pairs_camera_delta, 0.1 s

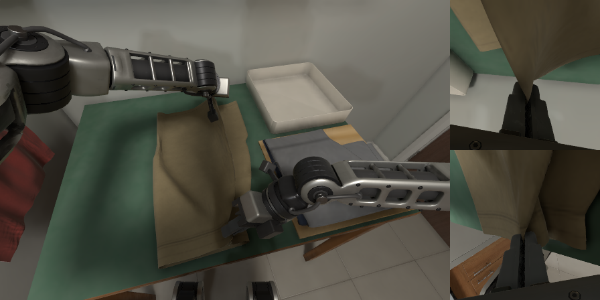R 9 170 423, -65 58 49, 72 27 64, 3. L -38 -187 658, 6 -11 99, -100 -6 6, 3. Base. Head 0 53. Camera 1275, 0 -61 -79

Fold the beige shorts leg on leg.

R: position x=+6 y=+3 z=+6 rotation rx=+0.0 ry=-1.2 rz=+0.9 grip=-3 | L: position x=+14 y=+6 z=+12 rotation rx=+0.5 ry=+0.9 rz=+1.3 grip=-1 | base forward=+0 left=+0 turn_left=+0.0 | head pan=+0.1 tilt=-0.1
